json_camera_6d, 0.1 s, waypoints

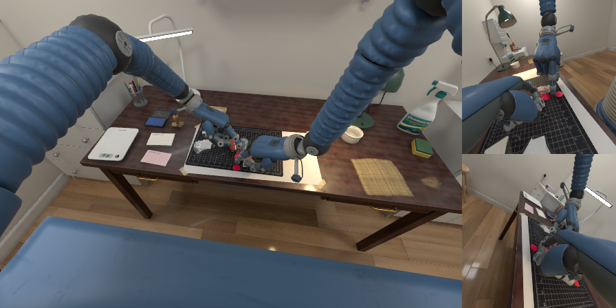R 126 64 847, -2 54 84, -83 -48 29, 0, tips 56 124 151, 50 176 194, 9 64 103, -19 60 95. L -56 -35 920, 8 83 56, -100 5 7, 0, tips 56 -124 151, 50 -175 193, 9 -65 103, -18 -60 95. Camera 703, 0 -65 -76
{"right": {"position": [0.126, 0.064, 0.847], "rotation": [-0.561, 0.690, -0.457, -0.827, -0.482, 0.288], "gripper": 0.000, "thumb": [0.056, 0.124, 0.151], "index": [0.050, 0.176, 0.194], "middle": [0.009, 0.064, 0.103], "ring": [-0.019, 0.060, 0.095]}, "left": {"position": [-0.056, -0.035, 0.920], "rotation": [-0.034, 0.559, -0.828, -0.996, 0.048, 0.074], "gripper": 0.000, "thumb": [0.056, -0.124, 0.151], "index": [0.050, -0.175, 0.193], "middle": [0.009, -0.065, 0.103], "ring": [-0.018, -0.060, 0.095]}}

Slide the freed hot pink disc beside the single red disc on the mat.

{"right": {"position": [0.126, 0.064, 0.846], "rotation": [-0.561, 0.690, -0.458, -0.827, -0.482, 0.288], "gripper": 0.000, "thumb": [0.055, 0.124, 0.151], "index": [0.050, 0.176, 0.194], "middle": [0.009, 0.064, 0.104], "ring": [-0.019, 0.060, 0.095]}, "left": {"position": [-0.056, -0.031, 0.921], "rotation": [-0.037, 0.555, -0.831, -0.996, 0.049, 0.077], "gripper": 0.000, "thumb": [0.056, -0.124, 0.151], "index": [0.050, -0.176, 0.193], "middle": [0.009, -0.065, 0.103], "ring": [-0.018, -0.060, 0.095]}}
